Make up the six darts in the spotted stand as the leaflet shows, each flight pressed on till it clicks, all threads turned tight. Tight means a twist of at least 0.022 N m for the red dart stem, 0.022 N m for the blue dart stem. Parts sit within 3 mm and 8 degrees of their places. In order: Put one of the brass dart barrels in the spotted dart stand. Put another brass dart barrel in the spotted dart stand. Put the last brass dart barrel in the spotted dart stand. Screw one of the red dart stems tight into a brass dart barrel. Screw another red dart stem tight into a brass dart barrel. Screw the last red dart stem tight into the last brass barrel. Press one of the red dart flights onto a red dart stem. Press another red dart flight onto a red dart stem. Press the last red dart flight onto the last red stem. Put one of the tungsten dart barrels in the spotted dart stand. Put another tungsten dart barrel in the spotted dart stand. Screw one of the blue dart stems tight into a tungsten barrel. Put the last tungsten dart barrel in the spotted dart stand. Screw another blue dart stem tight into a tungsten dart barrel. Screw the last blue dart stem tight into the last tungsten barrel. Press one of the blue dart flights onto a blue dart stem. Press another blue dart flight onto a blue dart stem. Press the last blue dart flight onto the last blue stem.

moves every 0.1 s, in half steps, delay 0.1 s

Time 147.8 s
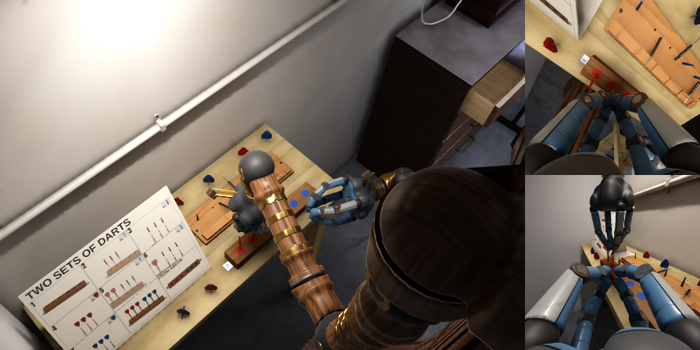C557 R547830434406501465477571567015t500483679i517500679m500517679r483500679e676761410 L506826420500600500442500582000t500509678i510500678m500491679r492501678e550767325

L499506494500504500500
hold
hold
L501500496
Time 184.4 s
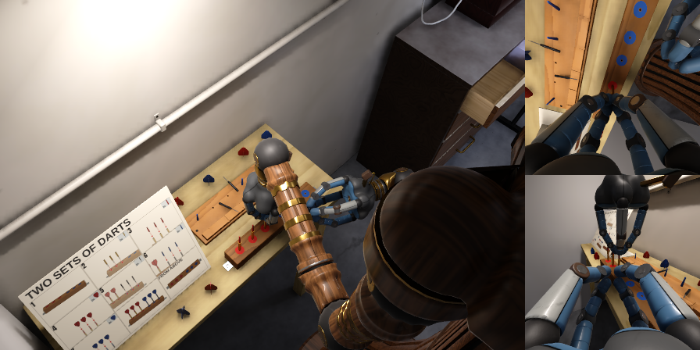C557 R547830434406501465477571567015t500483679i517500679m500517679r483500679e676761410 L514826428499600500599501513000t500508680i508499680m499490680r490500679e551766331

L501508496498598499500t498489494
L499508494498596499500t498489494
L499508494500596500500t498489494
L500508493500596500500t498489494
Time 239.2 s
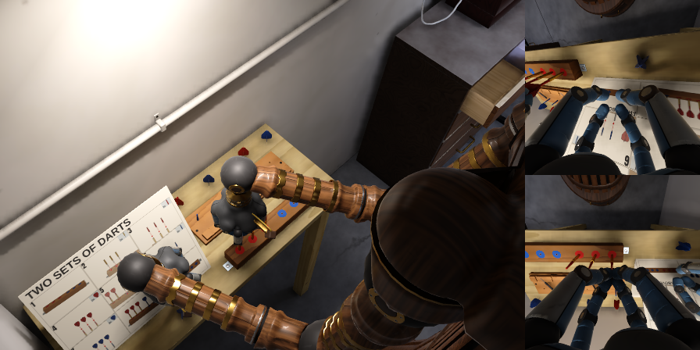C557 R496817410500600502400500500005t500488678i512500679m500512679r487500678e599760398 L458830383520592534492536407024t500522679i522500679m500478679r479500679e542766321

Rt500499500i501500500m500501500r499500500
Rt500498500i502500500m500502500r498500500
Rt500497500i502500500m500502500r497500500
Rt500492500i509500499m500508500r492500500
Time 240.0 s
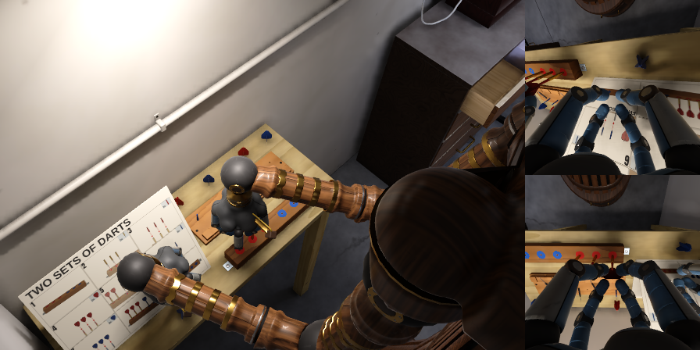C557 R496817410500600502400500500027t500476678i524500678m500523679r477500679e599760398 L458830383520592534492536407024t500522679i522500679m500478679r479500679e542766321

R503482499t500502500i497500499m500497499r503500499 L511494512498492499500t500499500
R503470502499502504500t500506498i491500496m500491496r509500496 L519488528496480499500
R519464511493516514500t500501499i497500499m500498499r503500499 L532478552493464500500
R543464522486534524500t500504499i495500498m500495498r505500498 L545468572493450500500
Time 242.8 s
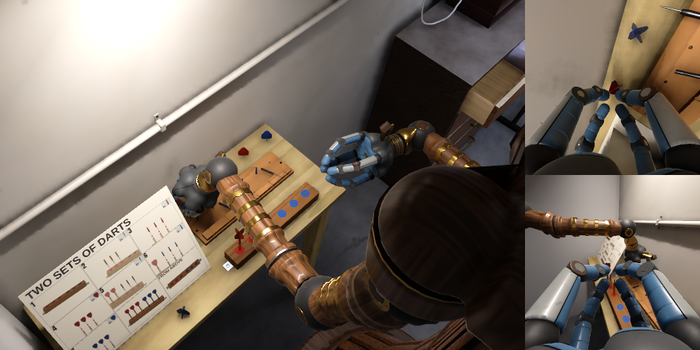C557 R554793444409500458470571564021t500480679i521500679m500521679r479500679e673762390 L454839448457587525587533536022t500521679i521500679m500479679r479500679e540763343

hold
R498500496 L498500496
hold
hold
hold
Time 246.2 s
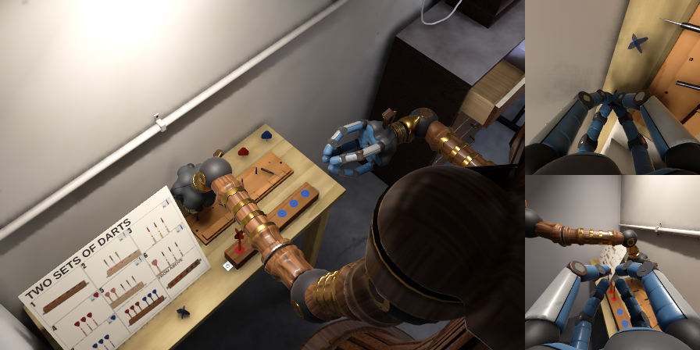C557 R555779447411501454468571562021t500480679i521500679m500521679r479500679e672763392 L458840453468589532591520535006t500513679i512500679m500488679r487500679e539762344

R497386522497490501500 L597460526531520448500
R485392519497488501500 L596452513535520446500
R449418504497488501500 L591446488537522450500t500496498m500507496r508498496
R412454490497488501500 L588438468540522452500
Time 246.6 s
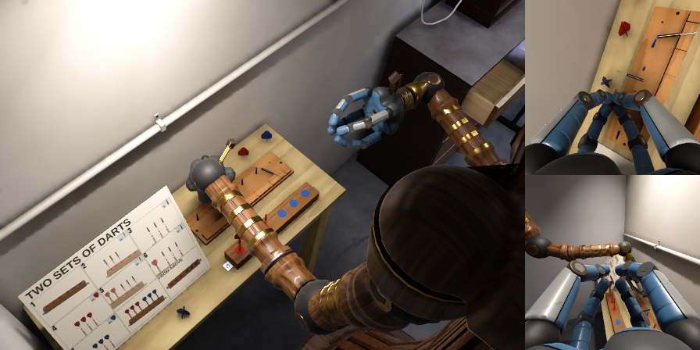C557 R554755452415501447464572559021t500480679i521500679m500521679r479500679e660766399 L481830458506584554595479522006t500513679i512500679m500488679r487500679e541764336

R398500478497488501500 L584436456544520455500
R405540473498488499500 L579436453542520456500
R426574470498490499500 L573438444545520456500
R446596472500490500500 L560438435547516453500
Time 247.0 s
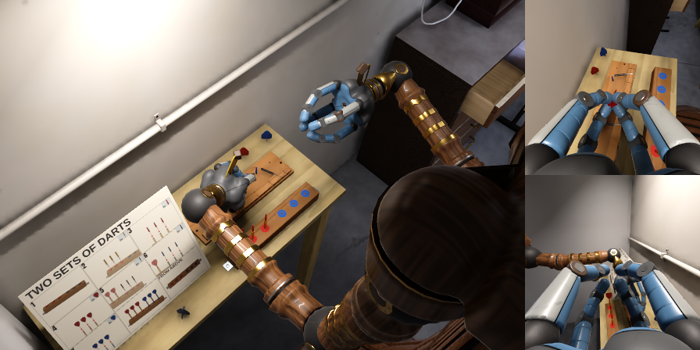C557 R533758448421500439459574553022t500480679i521500679m500521679r479500679e645767404 L500815449539558572585447497006t500513679i512500679m500488678r487500679e546767323

R459606474501492498500 L533446421548506455500
R463606472499492497500 L505458411546498459500
R463602472499492497500 L492470417538494466500
R465596473501492496500 L488478433531494473500
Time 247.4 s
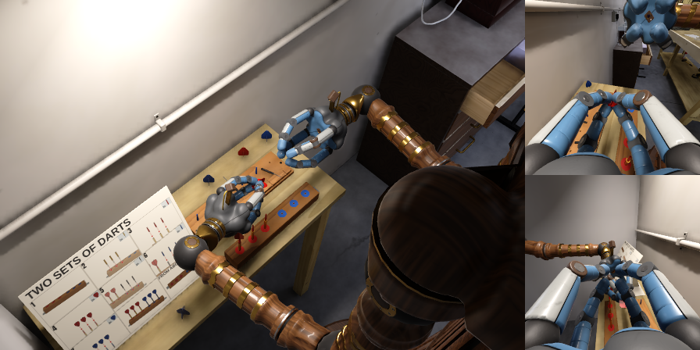C557 R523781442426499433455574549022t500480679i521500679m500521679r479500679e636767407 L505803432552518583565428475006t500513679i512500679m500488678r487500679e551767313

R470580479501494496500 L489486456523494482500
R479562485502496497500 L494492474512496489500
R488542489502496497500 L499496487
R495522494
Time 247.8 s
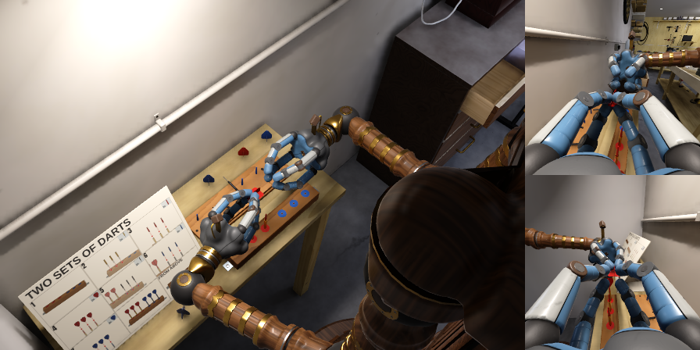C557 R517798438429499430453575546022t500480679i521500679m500521679r479500679e628766409 L503800424550501587558425468006t500513679i512500679m500488678r487500679e553767311

R498510496 L502498497503500499500
hold
hold
hold
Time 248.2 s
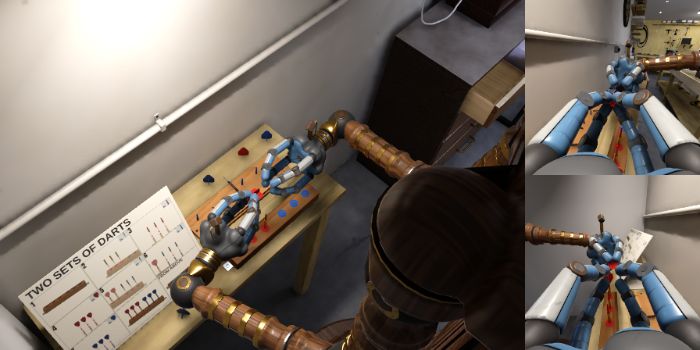C557 R516800438429500429453575546022t500480679i521500679m500521679r479500679e627766409 L503800424550500587557425467006t500513679i512500679m500488678r487500679e552767311

hold
Lm501507497
R504498501 L504500501
L506500502
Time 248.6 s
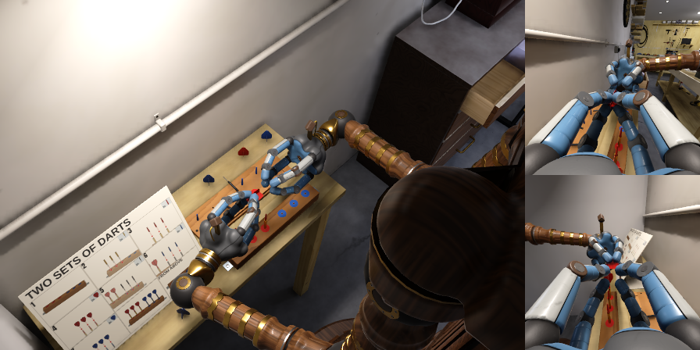C557 R516800438429500429454575547022t500480679i521500679m500521679r479500679e627766409 L503800424550500587557425467006t500513679i512500679m500488679r487500679e552767311

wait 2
L501498498
hold
R499500494501500503500
R492502487501502506500
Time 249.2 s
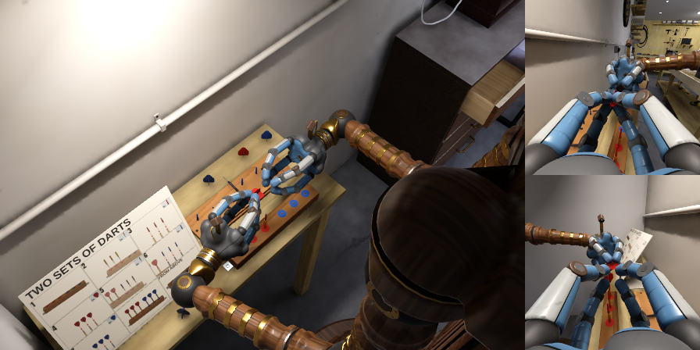C557 R516800438429500429453575547022t500480679i521500679m500521679r479500679e627766409 L503800424550500587557425467006t500513679i512500679m500488679r487500679e553767311

R483502479
R479502474501500503500
R478500475
R484498481
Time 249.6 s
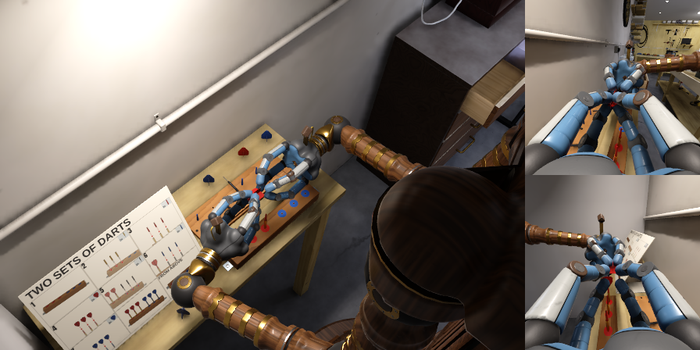C557 R511800433429498430452574547022t500480679i521500679m500521679r479500679e627766409 L503800424550500587557425467006t500513679i512500679m500488679r487500679e553767311

R491498489
hold
hold
hold
Rt500505500i495500500m500495500r505500500
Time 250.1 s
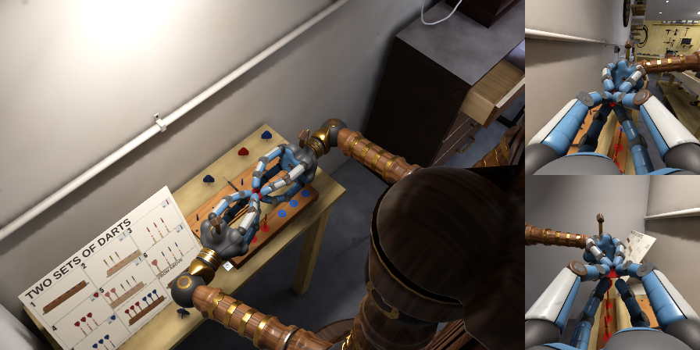C557 R510800432429498430452574547022t500480679i521500679m500521679r479500679e627766409 L503800424550500587557425467006t500513679i512500679m500488679r487500679e553767311

hold
Rt500505500i494500500m500495500r506500500
Rt500505500i494500500m500495500r506500500
Rt500505500i494500500m500495500r506500500
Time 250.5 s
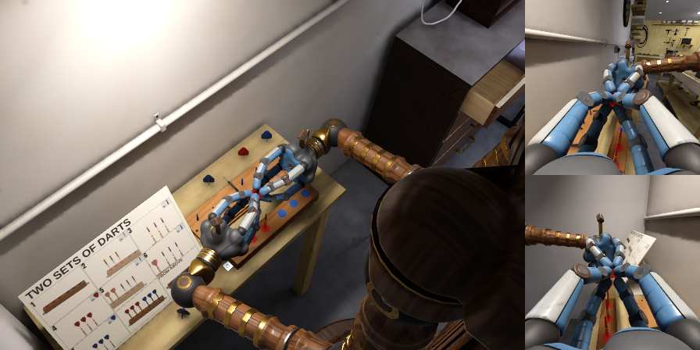C557 R510800432429498430452574547010t500486679i515500679m500515679r485500679e627766409 L503800424550500587557425467006t500513679i512500679m500488679r487500679e553767311

Rt500503500i494500499m500494499r506500499
Rt500501499i497500498m500498499r503500498
Rt500505497i492500495m500493496r508500495
Rt500509495i487500492m500488493r514500492
Rt500511493i484500490m500485490r517500490
Rt500510494m500485491 Li491499495m501507496r507498496
Rr515500491
Rm500486492
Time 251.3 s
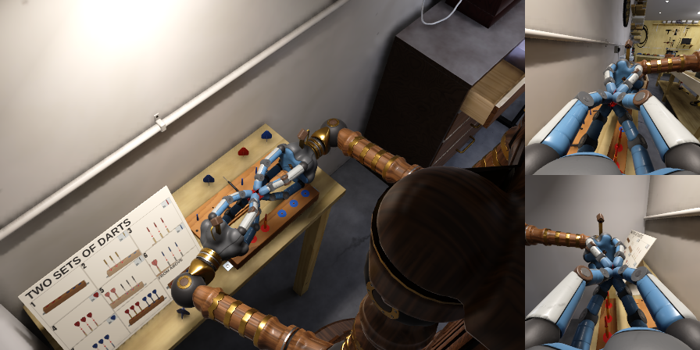C557 R510800432429498430452574547004t500488678i512500679m500512678r488500679e627766409 L503800424550500587557425467006t500513679i512500679m500488679r487500679e553767311

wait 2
L499498497t500498499i495500497m501504498r504499498
L499498494t500501500i499500500m500501500r501500500
Li501500500m500499500r499500500
Lt500502500i502500500m500498500r498500500
Li502500499m500498499r497500499
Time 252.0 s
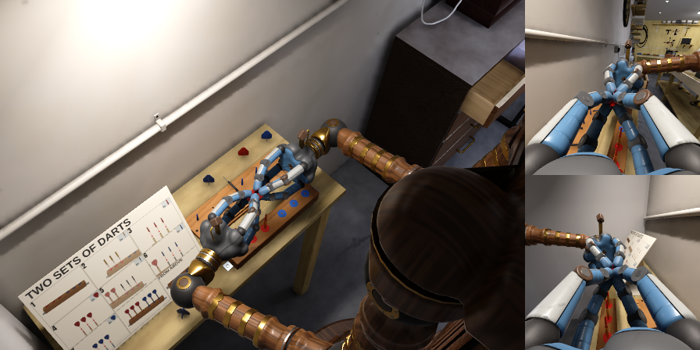C557 R510800432429498430452574547004t500488678i512500679m500512678r488500679e627766409 L503800424550500587557425467009t500514679i514500680m500486679r486500679e552767311

Lt500503500i503500500m500497500r497500500
Lt500506500i508500500m500493500r494500500
Li507500500
hold
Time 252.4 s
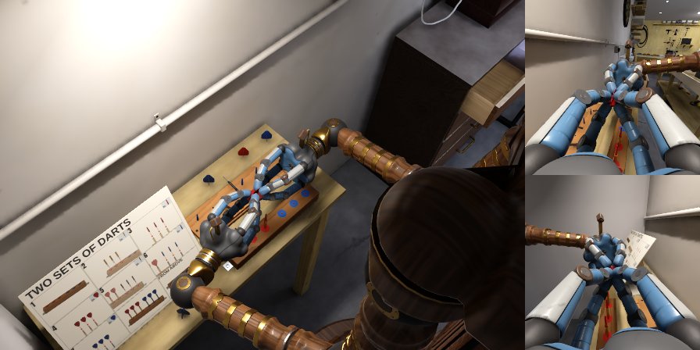C557 R510800432429498430452574547004t500488678i512500679m500512678r488500679e627766409 L503800424550500587557425467018t500519679i519500679m500481679r481500678e552767311

Li502500500
R502498497503500499500 L501500498
R507500500514500500500 L494500491
R511500505529498501500i485499492r515499491 L486498481
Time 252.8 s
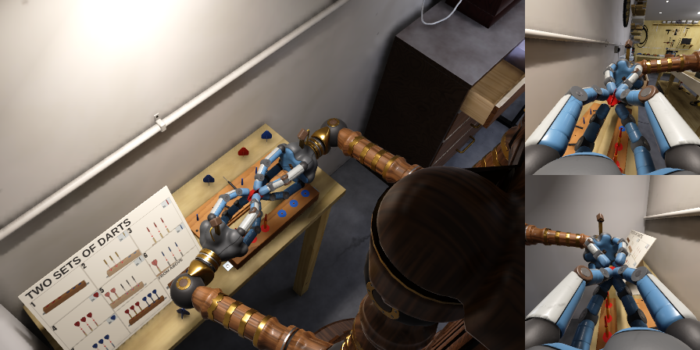C557 R510800432429500430452573549004t500488678i512500679m500512678r488500679e628766408 L502800423550500587557425467023t500521679i522500679m500478679r479500679e552767311

R518500510553494500500 L481492460
R520502509577490502500 L479488439499496502500
R516508499589480501500 L487486410499490502500
R504510483596470498500 L500486391501486503500e550494435
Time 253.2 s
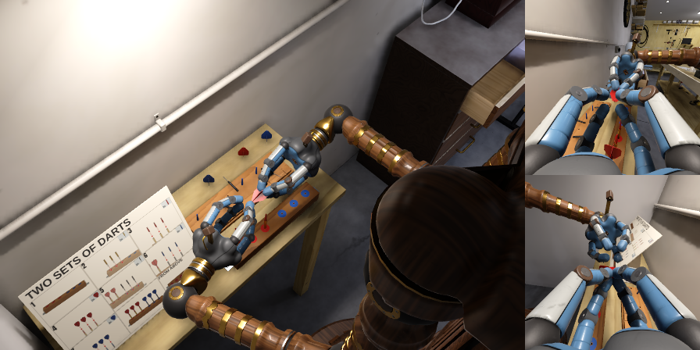C557 R514803434433532433448544573004t500488678i512500679m500512678r488500679e634767406 L497799413547501588559425469023t500521679i522500679m500478679r479500679e556767307

R492514470597460494500 L506494380502482504500
R483514461592452491500 L506510382502482504500
R476512461586444484500 L504546400503482502500
R471510461581440478500 L504578425503482502500
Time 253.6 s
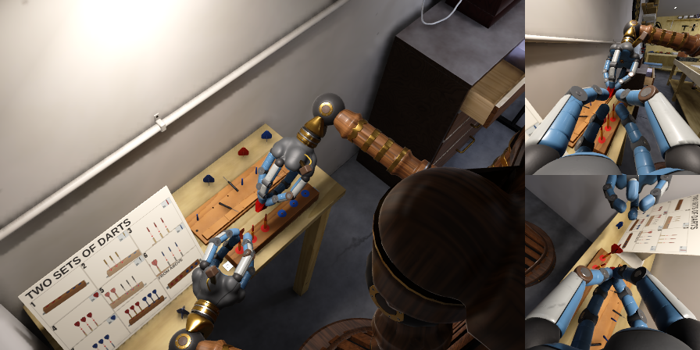C557 R512808428455576454425495566004t500488678i512500679m500512678r488500679e629767405 L497800388535502594565427477023t500521679i522500679m500478679r479500679e568765293

R469508461574436474500e407486479 L504596449501482503500
R470506462566434468500e399482474 L504600466498484503500
R476504461556438465500 L504588476498486503500
R482502470540452470500 L505568482499490502500
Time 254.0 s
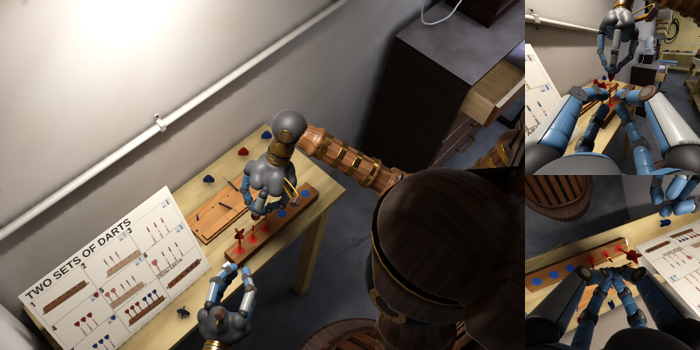C557 R506810422487598487402489517004t500488678i512500679m500512678r488500679e611764401 L497821378523501597568428485023t500521679i522500679m500478679r479500679e568765294

R491510482523474482500 L506544487499494502500
R498514492508490491500 L506526492496496502500
R504512498 L504510498
L504502501
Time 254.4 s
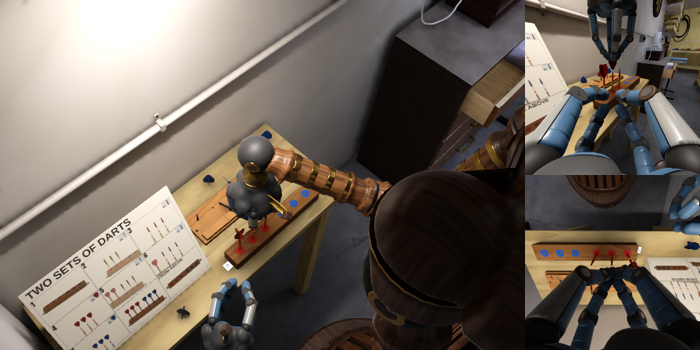C557 R505813419501600500400501499004t500488678i512500679m500512678r488500679e605762399 L497830375518502598570429489023t500521679i522500679m500478679r479500679e567765295

L504498501500500500500
L503498499
Ri485498491
hold
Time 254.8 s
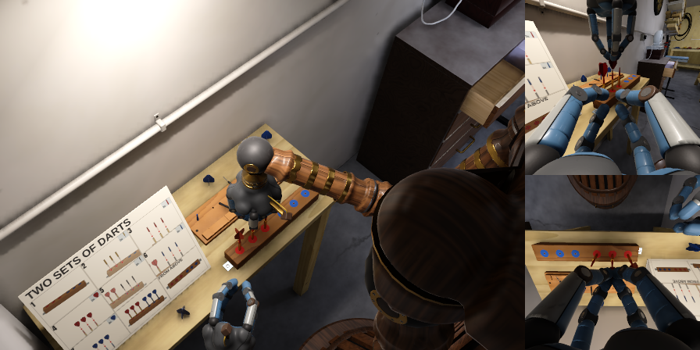C557 R505813419501600500400501500004t500488678i512500679m500512678r488500679e605762399 L497830375518502598570429489023t500521679i522500679m500478679r479500679e567765295

hold
R503500502499498502500
R503504502496496502500
R503506502
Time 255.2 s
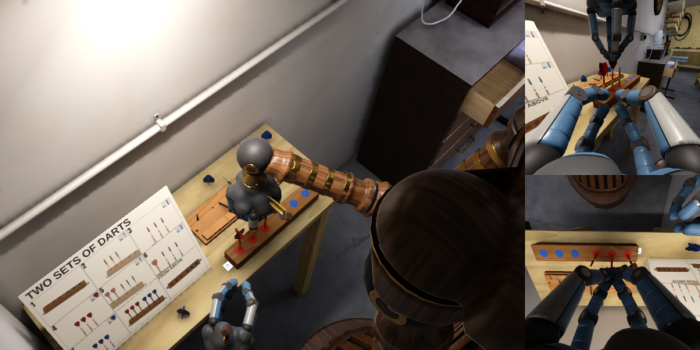C557 R505813419500600499400500498004t500488678i512500679m500512678r488500679e605762399 L497830375518502598570429489023t500521679i522500679m500478679r479500679e567765295

R503506502
R503504499
R504506498
R504506501
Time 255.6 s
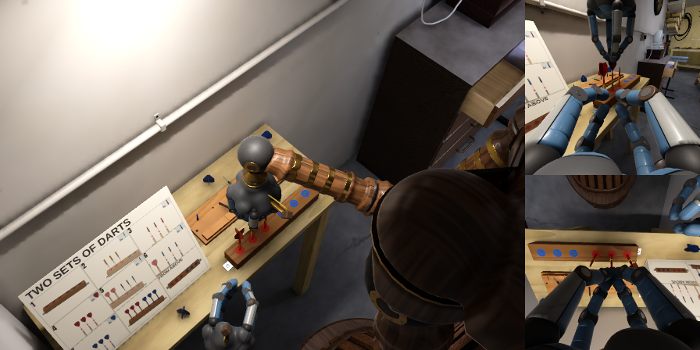C557 R504814419500600498400500498004t500488678i511500679m500512678r488500679e605762399 L497830375518502598570429489023t500521679i522500679m500478679r479500679e567765295

hold
R504506501
hold
hold
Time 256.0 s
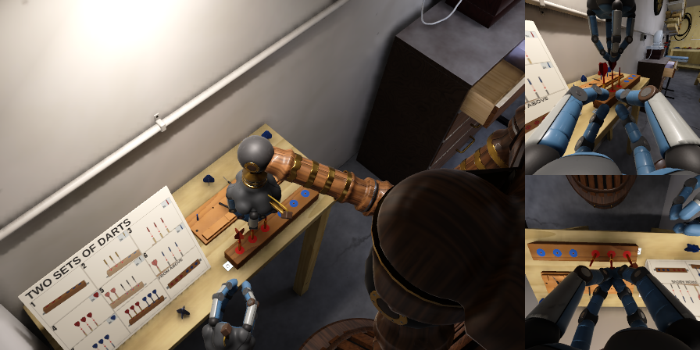C557 R504814419499600498400499498004t500488678i511500679m500512678r488500679e605762400 L497830375518502598570429489023t500521679i522500679m500478679r479500679e567765295

R504500501
R504494501
R503490499
R503488499
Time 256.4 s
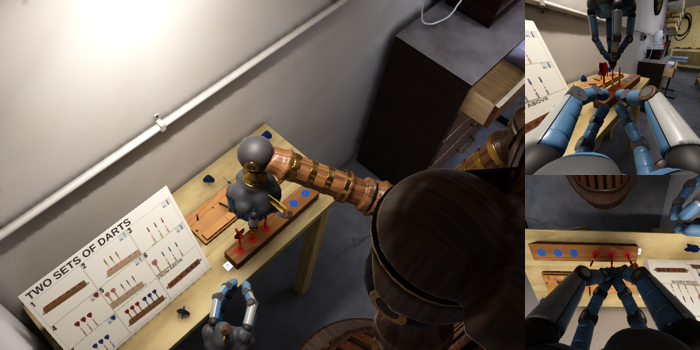C557 R504813419500600498400500498004t500488678i511500679m500512678r488500679e605762400 L497830375518502598570429489023t500521679i522500679m500478679r479500679e567765295

L503498499
hold
hold
R503500499
R504502501
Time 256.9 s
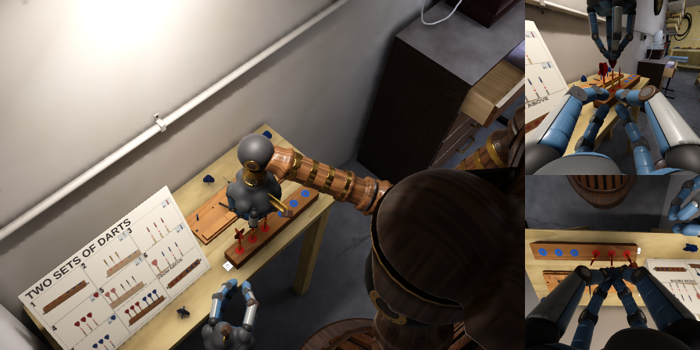C557 R504812419500600498400500498004t500488678i511500679m500512678r488500679e605762400 L497830375518502598570429489023t500521679i522500679m500478679r479500679e567765295

R504504501
R504506501m500487493r515498492
R504506501
R503504499
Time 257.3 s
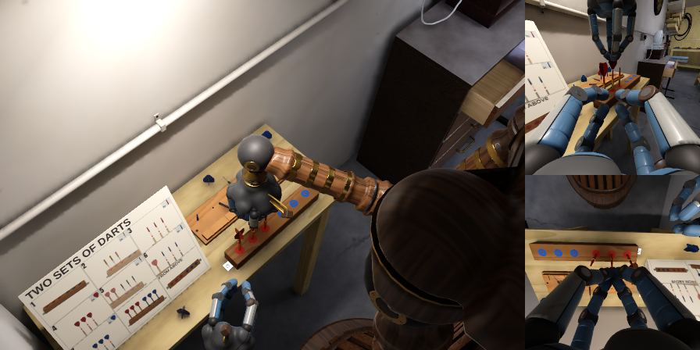C557 R505814419500600498400500498004t500488678i511500679m500512678r488499679e606762400 L497830375518502598570429489023t500521679i522500679m500478679r479500679e567765295

hold
hold
hold
R504504501
R504510501
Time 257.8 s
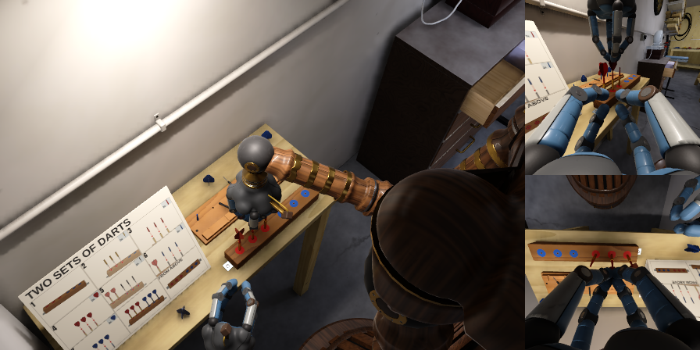C557 R504814419500600498400500498004t500488678i511500679m500512678r488499679e606762400 L497830375518502598570429489023t500521679i522500679m500478679r479500679e567765295

R504512501
R504514501
R504516501
R506516499500502500500
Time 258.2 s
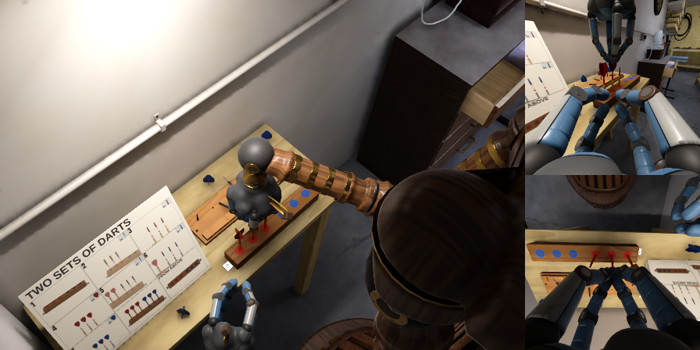C557 R504816419500600498400499498004t500488678i511500679m500511678r488499679e606762400 L497830375518502598570429489023t500521679i522500679m500478679r479500679e567765295

hold
hold
R504506501
hold
hold
